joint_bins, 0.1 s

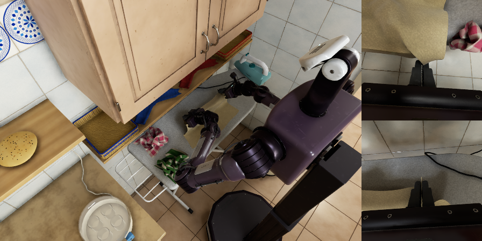R joints -5 11 -4 100 -13 -43 14, 582 -207 1017, 75 12 -65, 15 -99 0, 3. L joints 31 28 -74 94 32 -66 53, 566 79 1019, 76 11 -64, -15 99 0, 2. Torso joints 945. Base. Camera -73 606 2140, 46 -36 -81, -63 -78 -2

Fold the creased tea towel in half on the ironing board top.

123 129 127 130 132 134 126 11 131 128 119 127 138 130 127 0 128 128 128 128
